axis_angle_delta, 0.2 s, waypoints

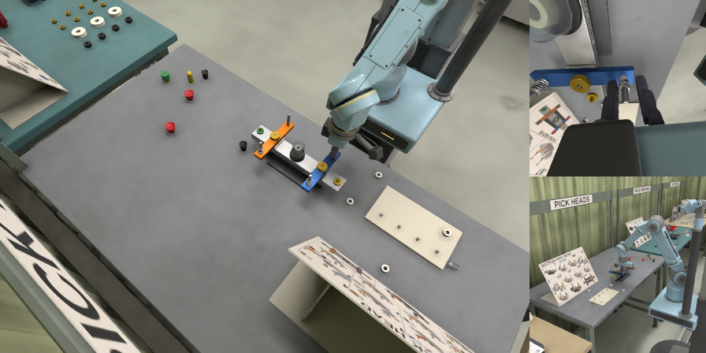R 470 72 94, 0 -1 -100, -99 -17 0, 23. Base. Camera 951 228 775, -40 -31 -86, -63 78 1

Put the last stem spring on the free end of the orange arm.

position: 0.0 0.6 3.6
base: 0.0 -0.1 0.0
